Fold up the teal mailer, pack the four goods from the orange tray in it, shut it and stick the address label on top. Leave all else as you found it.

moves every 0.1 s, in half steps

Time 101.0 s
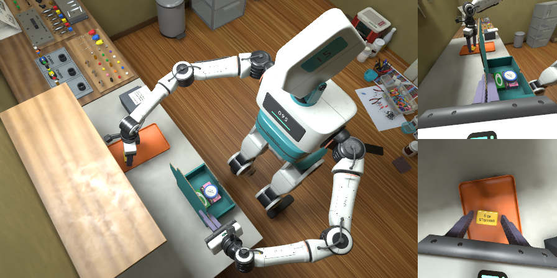C563 R421830395480598495474500597081e484750453 L507797325449550570580500559003e614754292

hold
hold
hold
R500496500
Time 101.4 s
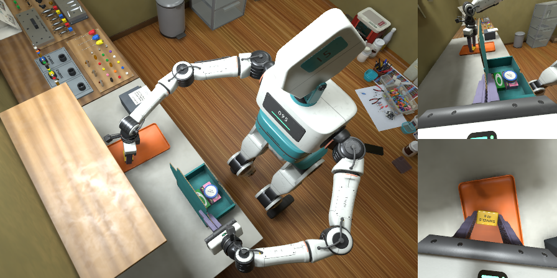C563 R421830395480598495474500597059e484750453 L507797325449550570580500559003e614754292

R500482500
R500466500500500500495
R501460498
R501462498
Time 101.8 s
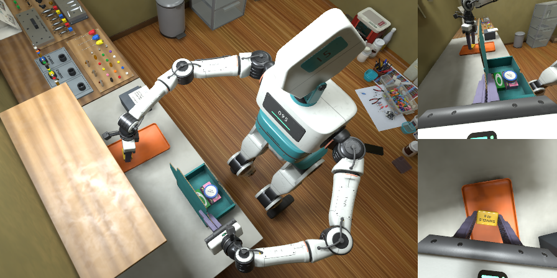C563 R421823395480598495474500597059e484747454 L507797325449550570580500559003e614754292

R500478500
R500492500
hold
R500500500
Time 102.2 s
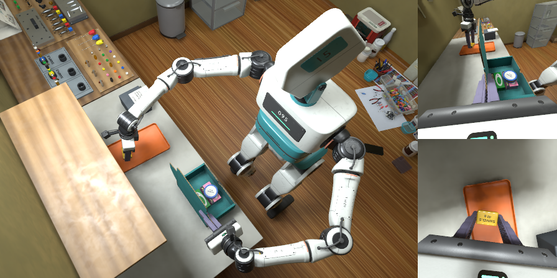C563 R421821395480598495474500597059e484745454 L507797325449550570580500559003e614754292

R500496500500498500500
R504472500500494500500
R511448501500490500500
R534454498500488500500
